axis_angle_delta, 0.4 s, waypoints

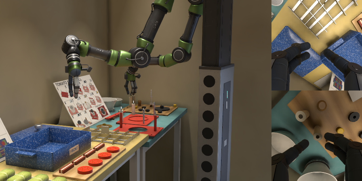R 594 -252 111, 0 0 -100, -93 37 0, 32, tips 0 -25 145, 12 24 147, -12 24 147. L 353 631 253, 0 0 -100, -79 61 0, 27, tips 0 23 145, 12 -21 147, -12 -21 147. Base. Camera -733 1902 536, 50 -85 -16, -86 -51 0

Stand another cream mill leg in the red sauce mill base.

right position: 0.1 -0.1 -3.7; rotation: -0.33 -0.74 -0.58 0.9; gripper: 3.2; thumb: 0.0 0.0 0.0; index: 0.0 0.0 0.0; middle: 0.0 0.0 0.0
left position: 0.0 0.0 0.0; thumb: 0.0 0.0 0.1; index: 0.0 0.0 0.0; middle: 0.0 0.0 0.0
base: 0.0 0.0 0.0
